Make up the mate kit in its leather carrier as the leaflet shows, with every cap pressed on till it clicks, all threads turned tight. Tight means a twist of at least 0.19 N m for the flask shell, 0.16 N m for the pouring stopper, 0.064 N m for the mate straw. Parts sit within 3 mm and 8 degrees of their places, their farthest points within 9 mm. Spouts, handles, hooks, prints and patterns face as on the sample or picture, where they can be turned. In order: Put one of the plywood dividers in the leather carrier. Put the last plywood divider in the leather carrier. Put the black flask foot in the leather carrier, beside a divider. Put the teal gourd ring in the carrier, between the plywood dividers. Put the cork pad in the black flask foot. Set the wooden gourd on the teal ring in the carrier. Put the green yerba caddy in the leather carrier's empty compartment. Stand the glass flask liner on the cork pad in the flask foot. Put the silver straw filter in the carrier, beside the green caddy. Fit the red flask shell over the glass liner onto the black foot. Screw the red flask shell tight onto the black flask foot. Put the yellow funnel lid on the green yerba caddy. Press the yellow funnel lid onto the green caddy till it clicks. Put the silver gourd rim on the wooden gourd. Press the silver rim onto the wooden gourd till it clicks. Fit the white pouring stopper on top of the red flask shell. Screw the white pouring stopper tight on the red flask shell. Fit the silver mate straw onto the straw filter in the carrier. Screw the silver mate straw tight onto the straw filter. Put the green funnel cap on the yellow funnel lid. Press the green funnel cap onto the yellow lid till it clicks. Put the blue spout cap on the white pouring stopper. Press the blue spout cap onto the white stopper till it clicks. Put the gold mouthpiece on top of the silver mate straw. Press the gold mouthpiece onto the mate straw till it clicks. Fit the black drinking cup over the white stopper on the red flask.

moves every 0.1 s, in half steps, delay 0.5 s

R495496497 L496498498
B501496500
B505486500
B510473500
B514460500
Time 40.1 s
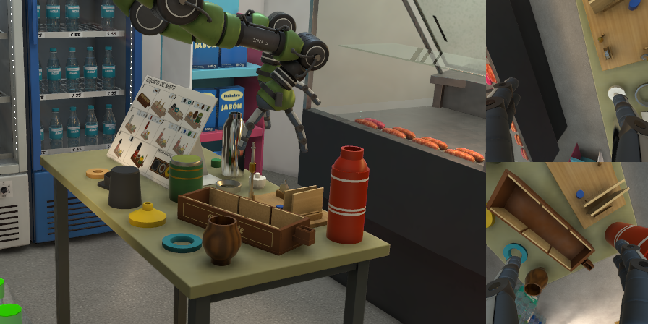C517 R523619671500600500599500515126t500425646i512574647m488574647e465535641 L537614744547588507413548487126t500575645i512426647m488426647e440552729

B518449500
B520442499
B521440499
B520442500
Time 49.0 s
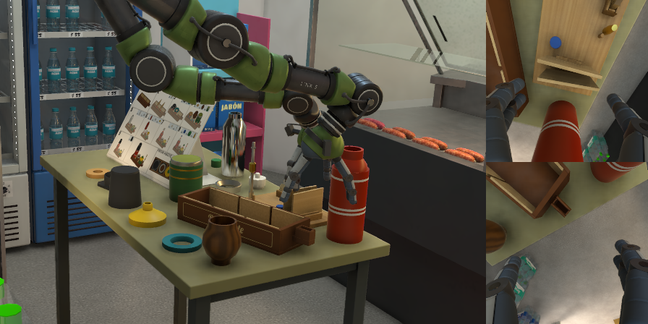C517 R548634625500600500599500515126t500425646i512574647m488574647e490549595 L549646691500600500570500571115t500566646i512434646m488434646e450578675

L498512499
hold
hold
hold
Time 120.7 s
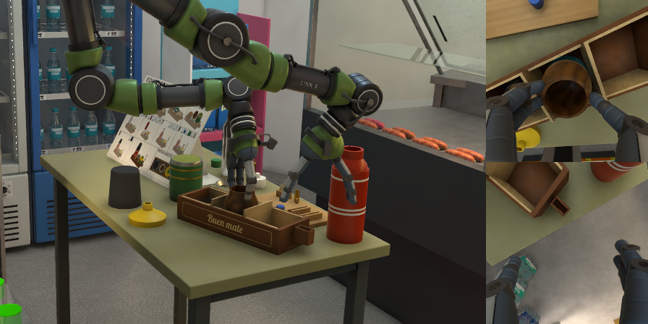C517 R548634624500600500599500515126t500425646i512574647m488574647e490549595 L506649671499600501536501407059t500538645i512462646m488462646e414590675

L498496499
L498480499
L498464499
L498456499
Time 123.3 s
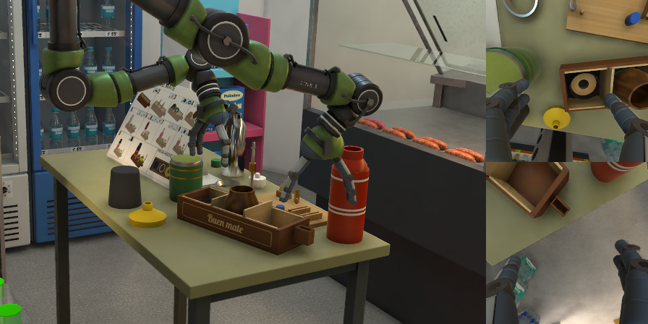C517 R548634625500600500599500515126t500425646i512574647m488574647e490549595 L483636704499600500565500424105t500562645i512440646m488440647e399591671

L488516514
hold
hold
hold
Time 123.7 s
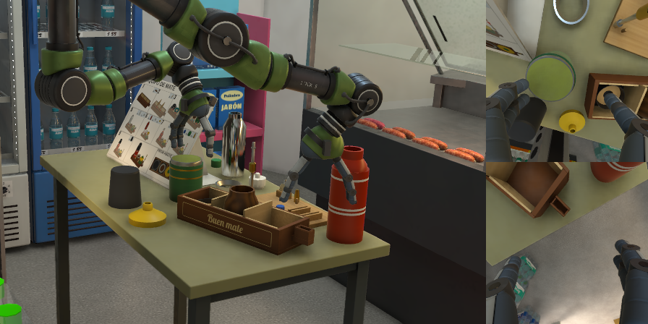C517 R548634625500600500599500515126t500425646i512574647m488574647e490549595 L471636721500600500576500436105t500562645i512440646m488440647e399591670

L496512498501498498500
L496524498
L497538496
L497542496
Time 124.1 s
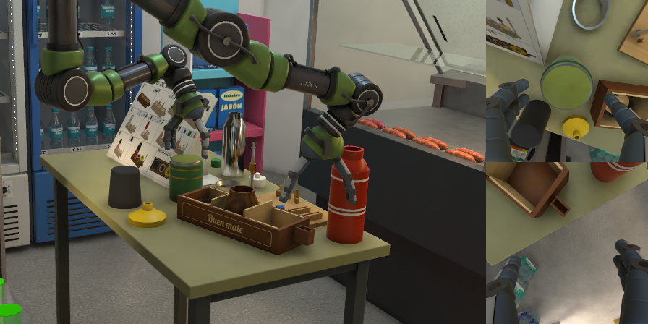C517 R548634625500600500599500515126t500425646i512574647m488574647e490548595 L468639726499600500580501440105t500562645i512440646m488440647e399591670

L499540497
L498532499
L498520499
hold
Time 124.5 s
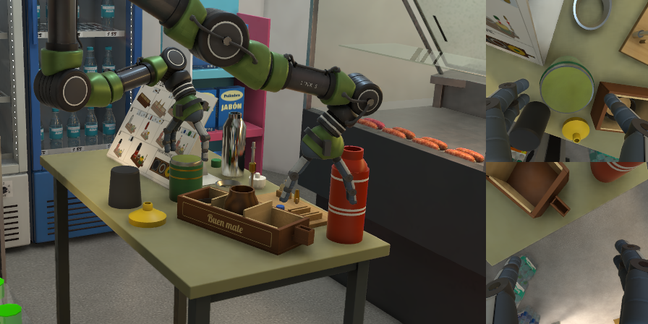C517 R548634625500600500599500515126t500425646i512574647m488574647e490548595 L468642726500600500581500441105t500562645i512440646m488440647e399591669

hold
hold
Lt500495500i500505500m500504500
R496498498501502498500 L497500496m500505500
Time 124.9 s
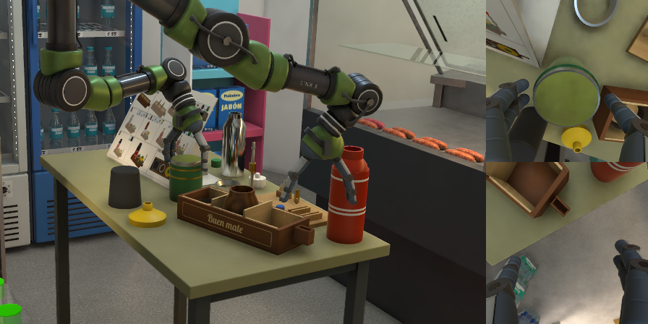C517 R548634625500600500599500515126t500425646i512574647m488574647e490548595 L468649726500600500581500441105t500562645i512440646m488440647e398591669

Lt500495500i500506500m500505500
Lt500494500i500506500m500505500
L499498497t500494500i500506500m500505500
Lt500494500i500506500m500505500
Lt500494500i500501500m500505500
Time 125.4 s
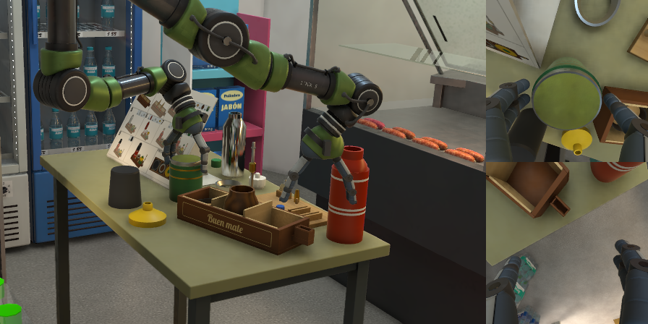C517 R548634625500600500599500515126t500425646i512574647m488574647e490548595 L468649726500600500581500441101t500559645i512442646m488441647e398591669

Lt500499500m500505500
Lt500495500i500504500m500503500
Lt500486500i500512500m500509500
R497498496500502500500 Lt500477499i500518500m500516500
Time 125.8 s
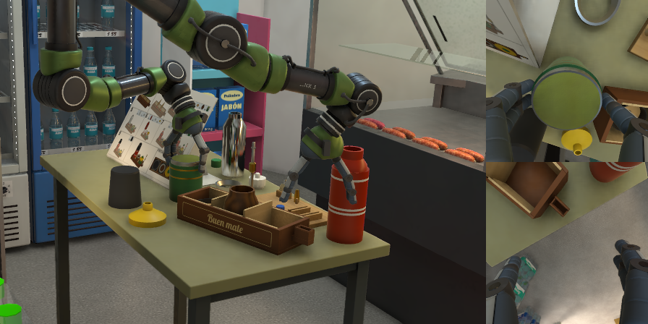C517 R548634625500600500599500514126t500425646i512574647m488574647e490550595 L468650725500600500581500441088t500553645i512448646m488447647e398591669

R496506496501506498500 L497496496498502499500t500475498i500520500m500519500
R481530488502514492500 L497482496t500475497i500521499m500520499
R463558480501524485500 L500462496498504499500
R440574468501532480500 L505434489501510498500
R426572461500536478500 L513412478501520498500
R410560451500536478500 L530402457500528500500
R401546447498536477500 L547404441500534500500
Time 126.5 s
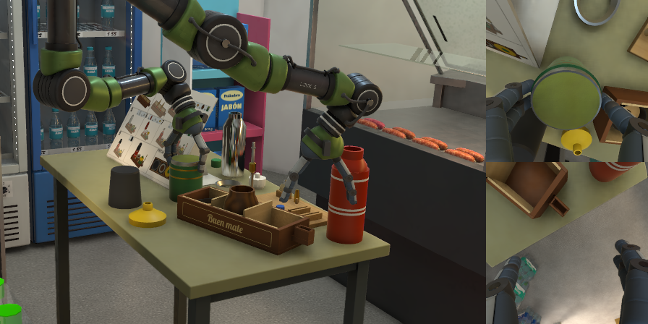C517 R548634625501600500599499513126t500425646i512574647m488574647e490550594 L468649725500600500581500441083t500550645i512450646m488450647e398591669

R394528443496536476500 L563416426500536500500
R391514441496534476500 L574428418500536500500
R390498439495532478500 L579442412500534500500
R391484437495530479500 L583450409498532499500
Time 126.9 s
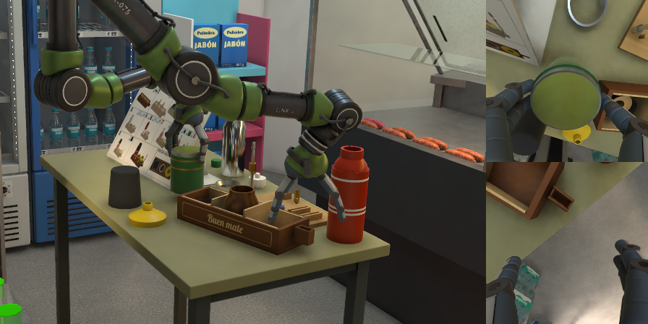C517 R540645621510599499599490497126t500425646i512574647m488574647e474569587 L469641724501600500577499437083t500549645i512450646m488450647e398591669

R394472439493528483500 L584458408498532499500
R398466440492526485500 L585464406498530499500
R409468446493524487500 L586470404500530500500
R421474452494520490500 L586474404500528500500
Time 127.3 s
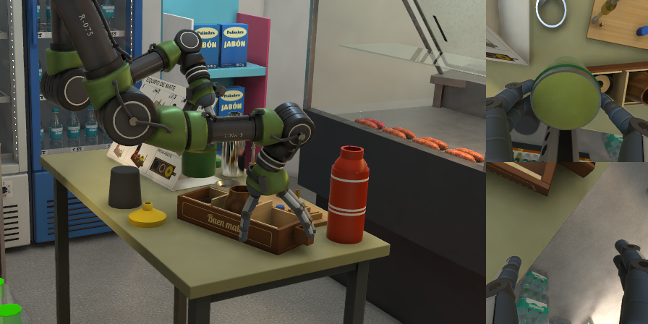C517 R523652611523597494594476476126t500425646i512574647m488574647e448585576 L478627713500600500563500422083t500549645i512450646m488450647e402591673

R444486465495514493500 L585478401498528499500
R462498477496510496500 L583482400498526499500
R481504488 L582490398498526499500
L580496397499526497500
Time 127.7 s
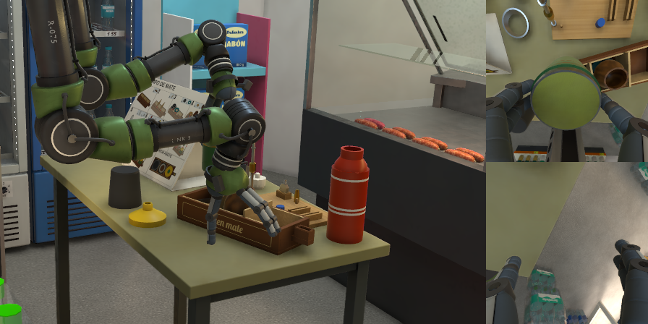C517 R505648601532594486585465462126t500425646i512574647m488574647e424591566 L493619697500600500547500412083t500549645i512450646m488450647e411591677

L576510397499524497500
L568522400499522497500
L551540416498518499500
L534552436500514500500
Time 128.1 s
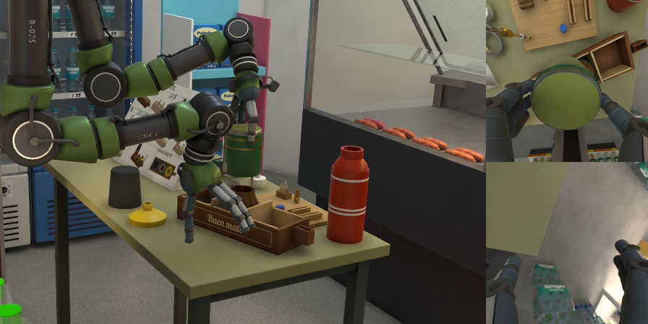C517 R495645594535591479579459455126t500425646i512574647m488574647e411591560 L508616681500600500532500405083t500549645i512450646m488450647e423588678

L516552463500510500500
L506542483
L500524496499502497500
hold
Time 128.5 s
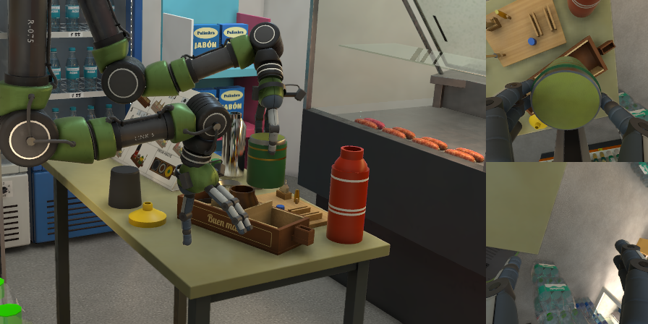C517 R494646593535591478579459454126t500425646i512574647m488574647e410591560 L521617663500600500517500402083t500549645i512450646m488450647e435585675

hold
hold
hold
hold
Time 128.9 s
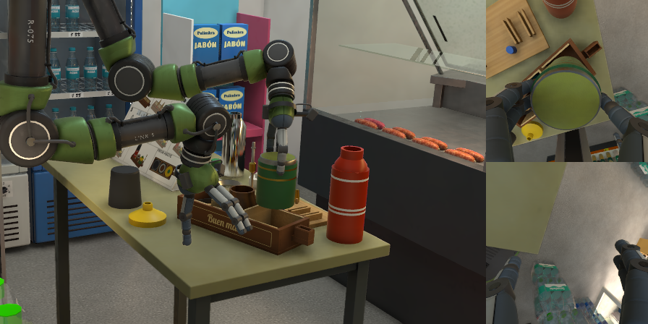C517 R494646593535591478579459454126t500425646i512574647m488574647e410591560 L526626655499600500510500401083t500549645i512450646m488450647e439583673

R496498498
hold
hold
hold
hold
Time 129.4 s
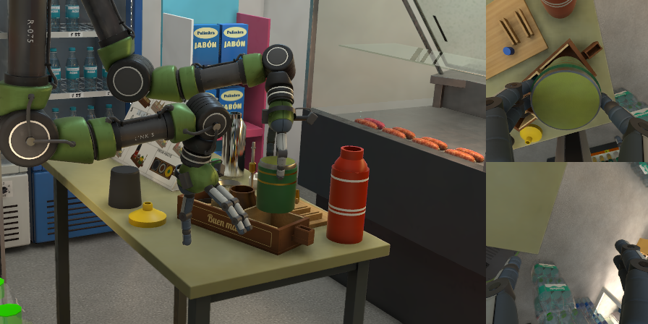C517 R494646593535591478579459454126t500425646i512574647m488574647e410591560 L526628655500600500510500401083t500549645i512450646m488450647e438584673

L498502499
L500508500502500501500
L500516500
L500524500
L497538501
L497550501
